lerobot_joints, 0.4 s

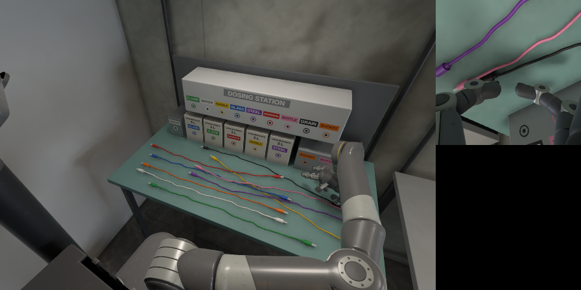R joints 74 79 90 88 -112 93 -70, 656 -310 877, 23 -3 -97, 55 83 10, 20, tips 0 -23 158, 30 123 159, 0 20 160, -30 123 159. Torso joints 676. Base. Camera -73 -213 1648, 65 40 -65, 50 -86 -2
{"j1.pos": 74.2, "j2.pos": 79.0, "j3.pos": 90.1, "j4.pos": 87.7, "j5.pos": -112.1, "j6.pos": 93.4, "j7.pos": -69.7, "grip.pos": 13, "thumb_x.pos": 0.0, "thumb_y.pos": -22.9, "thumb_z.pos": 158.2, "index_x.pos": 30.3, "index_y.pos": 122.9, "index_z.pos": 158.7, "middle_x.pos": 0.0, "middle_y.pos": 20.2, "middle_z.pos": 160.0, "ring_x.pos": -30.3, "ring_y.pos": 122.9, "ring_z.pos": 158.7, "t1.pos": 675.6, "forward.pos": 0.0, "left.pos": 0.0, "turn_left.pos": 0.0}

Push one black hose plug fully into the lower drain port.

{"j1.pos": 73.3, "j2.pos": 78.2, "j3.pos": 89.2, "j4.pos": 89.3, "j5.pos": -117.4, "j6.pos": 94.6, "j7.pos": -52.8, "grip.pos": 13, "thumb_x.pos": 0.0, "thumb_y.pos": -22.7, "thumb_z.pos": 157.9, "index_x.pos": 30.3, "index_y.pos": 126.0, "index_z.pos": 156.3, "middle_x.pos": 0.0, "middle_y.pos": 20.4, "middle_z.pos": 160.1, "ring_x.pos": -30.3, "ring_y.pos": 126.0, "ring_z.pos": 156.3, "t1.pos": 675.1, "forward.pos": 0.2, "left.pos": 0.0, "turn_left.pos": 0.0}
